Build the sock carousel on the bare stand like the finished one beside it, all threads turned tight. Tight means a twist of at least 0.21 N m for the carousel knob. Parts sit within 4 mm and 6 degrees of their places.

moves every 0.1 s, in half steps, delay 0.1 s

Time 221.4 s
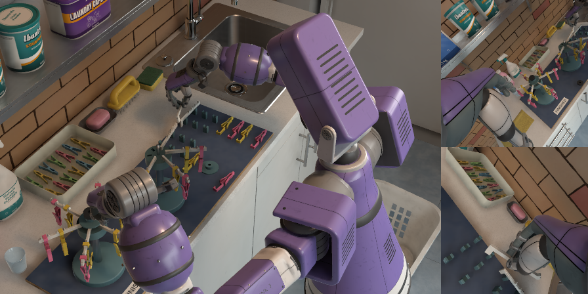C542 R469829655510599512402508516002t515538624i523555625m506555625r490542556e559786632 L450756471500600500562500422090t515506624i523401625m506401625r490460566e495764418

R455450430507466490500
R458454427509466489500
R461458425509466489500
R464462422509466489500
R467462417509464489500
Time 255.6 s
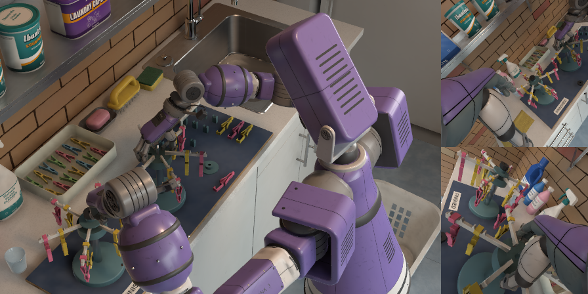C542 R459823592500600500410500457065t515507625i524587625m506588625r490541558e549789626 L450755471500600500562500422090t515506624i523401625m506401625r490460566e495764418

R500488497499538501500
R501490499500538500500
R501490499500538500500
R503490497500538500500
R500488497500538500500
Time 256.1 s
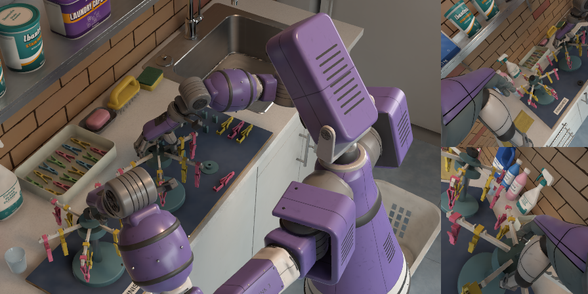C542 R459822592500600500400500490065t515507625i524587625m506588625r490542556e550790626 L450756471500600500562500422090t515506624i523401625m506401625r490460566e495764418

R501490499500538500500
R501490499500538500500
R501490499500538500500e483492491
R501494499500530500500
R501500499500520500500
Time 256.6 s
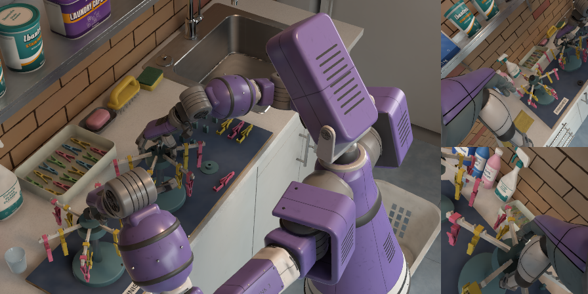C542 R459822591500600500404500528065t515507625i524587625m506588625r490542556e546790624 L450756471500600500562500422090t515506624i523401625m506401625r490460566e495764418

R501504499500510500500
hold
R503502500
hold
hold
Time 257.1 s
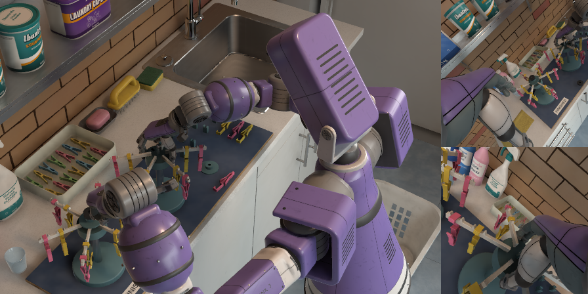C542 R459823591500600500406500534065t514507625i524587625m506588625r490542556e545790623 L450756471500600500562500422090t515506624i523401625m506401625r490460566e495764418

Rt502525497i499487499m500487498
R503500500t499500500i500499500m500499500
Rt500499500i500501500m500501500
Rt500499500i500501500m500501500
Rt500499500i500502500m500501500
Rt500498500i500502500m500502500
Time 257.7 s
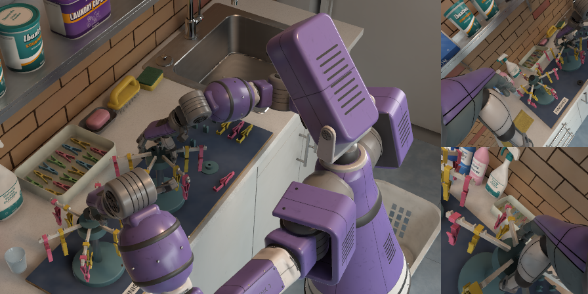C542 R459823591500600500406500534072t515504625i525591625m506591625r490542556e545790623 L450756471500600500562500422090t515506624i523401625m506401625r490460566e495764418

Rt500491499i499508500m500508500r500499504
Rt500488499i499510501m500515500r500498506
Ri499511500m500512500r500498506
Rt500496500i500504500m500504500r500499506
Ri500499500m500497500
R499498499m500495500r500500503
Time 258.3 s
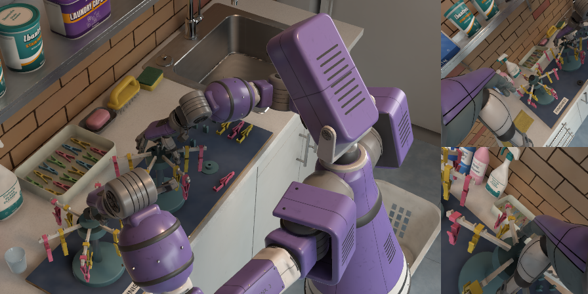C542 R460823591500600500406500534095t514493624i524602626m506604626r490540564e545790623 L450756471500600500562500422090t515506624i523401625m506401625r490460566e495764418

R499484499t501501500
R500462500i500503498
R500450500
R500452500
R500468500
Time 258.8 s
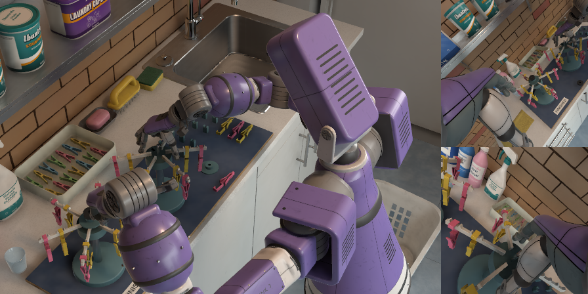C542 R459816591500600500406500534089t515494624i523597627m506600625r490540566e544787623 L450756471500600500562500422090t515506624i523401625m506401625r490460566e495764418

R500484500
hold
hold
R505492523t500504500m500498500
R509482546500502500500t500509500i500499498m500492500
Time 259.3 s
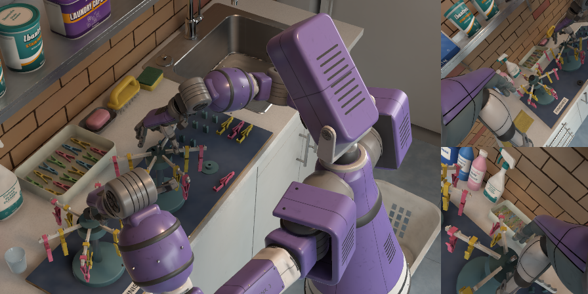C542 R459813591500600500406500534089t515494624i523597627m506600625r490540566e544785624 L450756471500600500562500422090t515506624i523401625m506401625r490460566e495764418

R513472573500504500500t500513500i500496498m500488500
R516468588500506500500t500512500m500488500e537476531
R517476598500506500500t500512500i501492499m500488500
R519486600500506500500t500512500i501488500m500488500
R519506600500506500500t500511500i500487500m500488500
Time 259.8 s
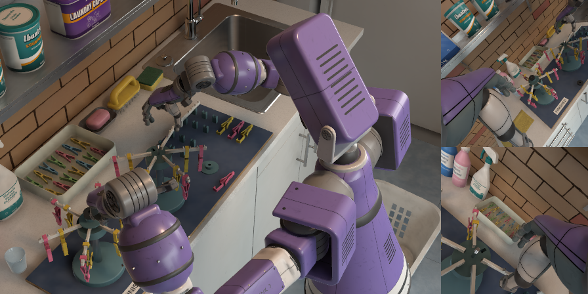C542 R463806612500600500407500538060t515511624i524589625m506583626r490540566e554781631 L450756471500600500562500422090t515506624i523401625m506401625r490460566e495765418

R519524600500506500500t500510500i500487500m500488500
R517542593500506500500t500509500i500488500m500488500
R516550591501506501500t500509500i500488500m500492500
R516556586501506501500t500508500i500489500m500494500
R516556588501506499500t500503499i500498500m500496499e528510507
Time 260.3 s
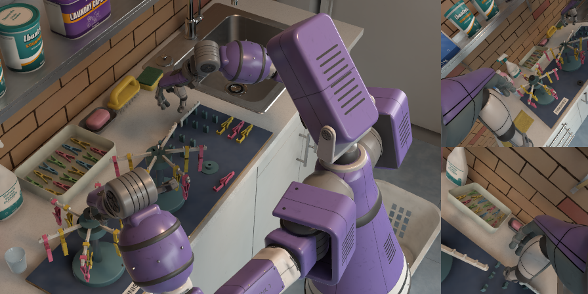C542 R467814635500600500409500542029t515525624i524571625m506567626r490540566e562784634 L450756471500600500562500422090t515506624i523401625m506401625r490460566e495765418

R516556588501506499500t501517495i499492498m500489496r500500498
R515554587501506501500t500501500i500499500m500499500r500500501
R518558587500506500500t501512497i499492498m500495498r500500499
R516556588500506500500t499493502i500501501m500505502r500500501
R516556588501506501500
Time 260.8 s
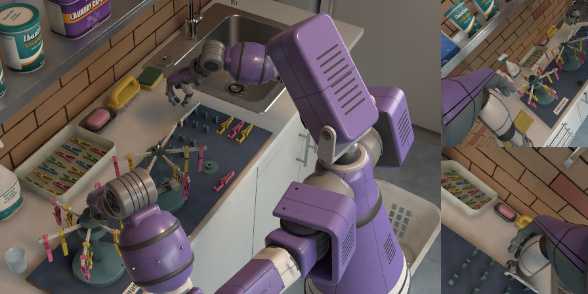C542 R472830660501600500412501547008t516537622i523561624m506559624r490540565e567788635 L450756471500600500562500422090t515506624i523401625m506401625r490460566e495764418

R516558586501506501500t499493502
R514556577
R510552561501504501500
R507546537
R501536513
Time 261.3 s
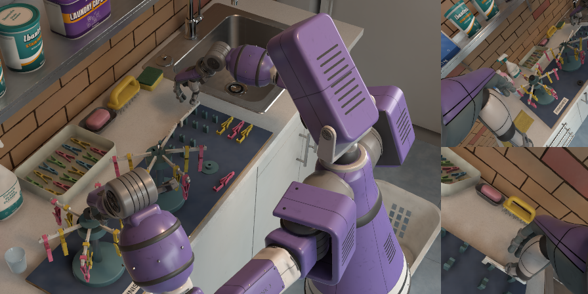C542 R476843678500600500414500550018t515530624i523564625m506563625r490540566e563791632 L450756471500600500562500422090t515506624i523401625m506401625r490460566e495764418

R499520501
hold
hold
hold
R499520499
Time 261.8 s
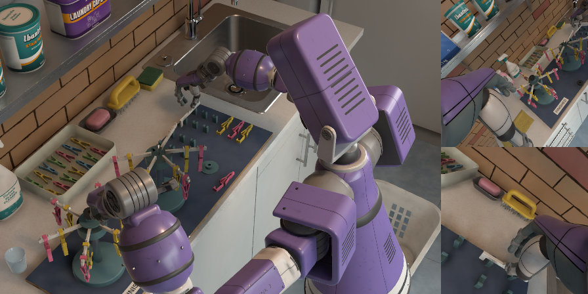C542 R476848680500600500414500551018t515530624i523564625m506564625r490540566e561793631 L450756471500600500562500422090t515506624i523401625m506401625r490460566e495764418

R499540499499500499500
R499546499
R497536500
R500522500
hold
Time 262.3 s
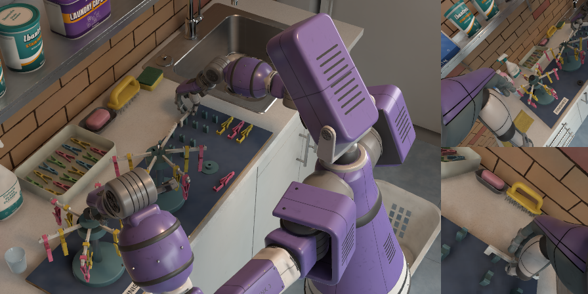C542 R475857680500600500414501551018t515530624i523564625m506564625r490540566e558796629 L450756471500600500562500422090t515506624i523401625m506401625r490460566e495764418

hold
hold
Rt500505500i500495500m500495500
hold
Ri500495500m500495500
Rt500504500i500495500m500495500
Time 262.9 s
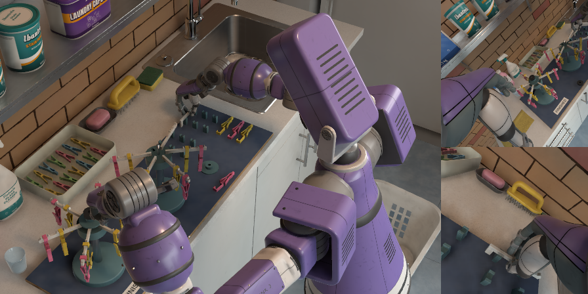C542 R476857680500600500414500551009t515535624i523559625m506559625r490540566e558796629 L450756471500600500562500422090t515506624i523401625m506401625r490460566e495764418

Rt500504500i500495500m500495500
Ri500495500m500495500
Rt500499500i500494500m500494500
Rt500503499i500498499m500498499
Rt501509497i499497498m500497498r500500498
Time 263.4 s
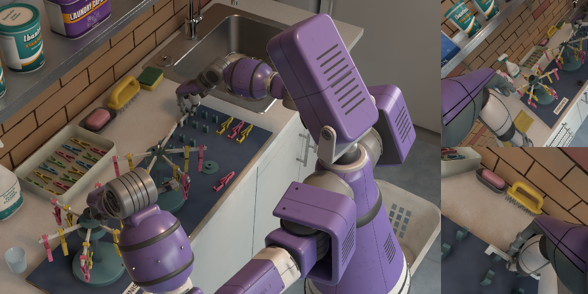C542 R476857680500600500414500551004t515535625i524553626m506553626r490540566e558796629 L450756471500600500562500422090t515506624i523401625m506401625r490460566e495764418

Rt501515495i499497498m500497497r500500497
R499492499t501513496i499496498
R499476499i499494498m499495497r500500497
R500462500m499494497r500500497
R500454500
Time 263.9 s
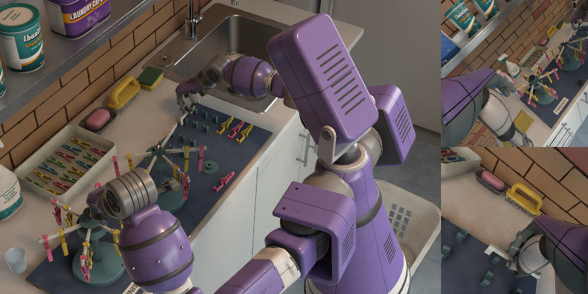C542 R475852680500600500414500551002t515538624i524555626m506555625r490540561e559795630 L450756471500600500562500422090t515506624i523401625m506401625r490460566e495764418

R500460500r500500497e509478513
R500468500
R500480500r500501497
R500492500
hold
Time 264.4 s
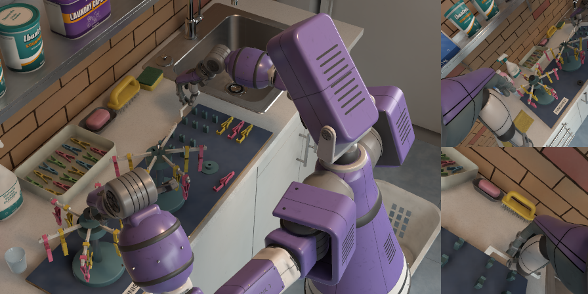C542 R476845680500600500414500551002t515538624i524554626m506555625r490541557e561791632 L450756471500600500562500422090t515506624i523401625m506401625r490460566e495764418

Rr500501499
hold
R495490491501496499500
R485476475504488496500r499501499
R473460456506478495500
R466450442507470490500
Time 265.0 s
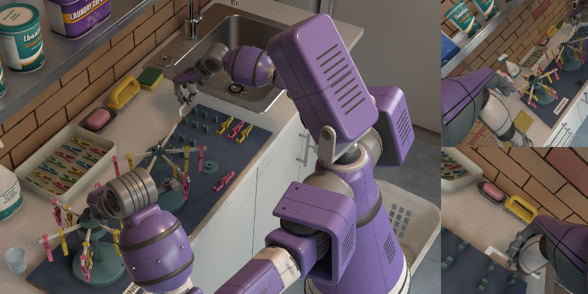C542 R474842677502600502411501546002t515538624i524554626m506555625r490542556e561790632 L450756471500600500562500422090t515506624i523401625m506401625r490460566e495764418

R460446433507466490500
R460442430509464489500
R465448429509466489500
R466450425509466489500
R468454421507464490500
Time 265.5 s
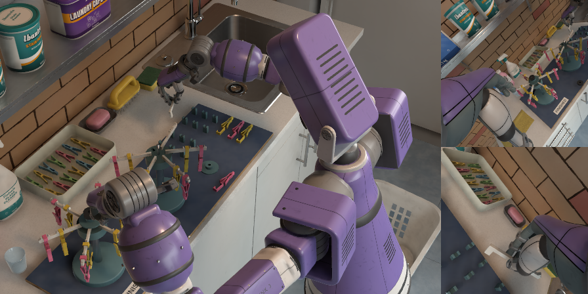C542 R463827657510599513401508514002t515538624i524554626m506555625r489543556e554784630 L450756471500600500562500422090t515506624i523401625m506401625r490460566e495764418

R469456419507466490500
R471460415509466489500e468474486
R472464414509466489500
R475468411507466490500
R475468411507464490500
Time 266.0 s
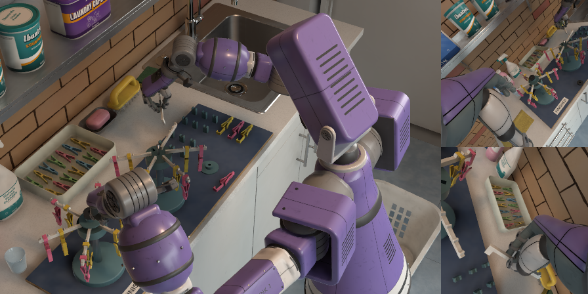C542 R457818638513596523402516487002t515538624i524554626m506555625r489543556e547780627 L450756471500600500562500422090t515506624i523401625m506401625r490460566e495765418

R477468410509464489500
R477466410509466489500
R477468410507466490500
R477468410507466490500
R479474416507468490500
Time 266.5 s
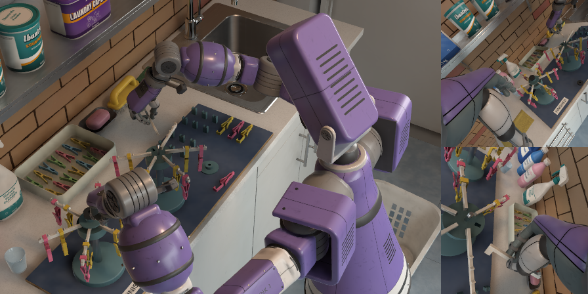C542 R450808613512593536414528457002t515538624i524554626m506555625r489543556e534774617 L450756471500600500562500422090t515506624i523401625m506401625r490460566e495765418

R481482423507470490500
R485502446506478492500
R491520473e489500485
R497524494500498500500e501506501
Rt502511496i498493497e504504504
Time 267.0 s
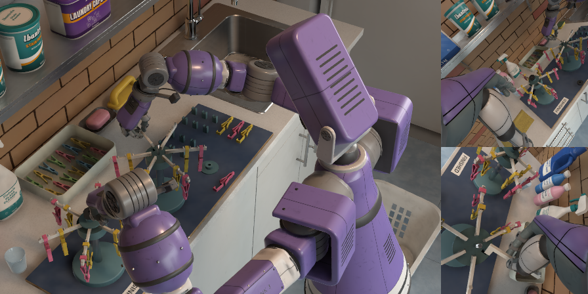C542 R447809601511590541424534445002t515538624i524554626m506555625r489543556e529772611 L450756471500600500562500422090t515506624i523401625m506401625r490460566e495765418

R501504501
hold
hold
R499504499
R499510501501500501500
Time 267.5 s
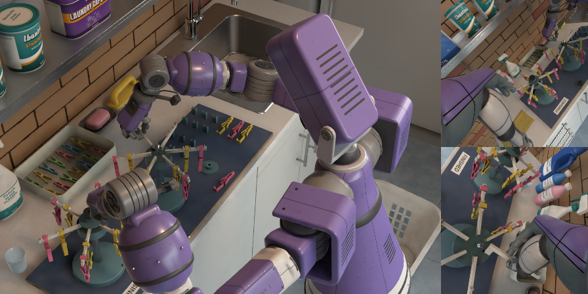C542 R447810601510591541424534445002t515538624i524554625m506554625r489543556e529772611 L450756471500600500562500422090t515506624i523401625m506401625r490460566e495765418

R500512500
R500510497
R500508494
hold
R501502499494500503500
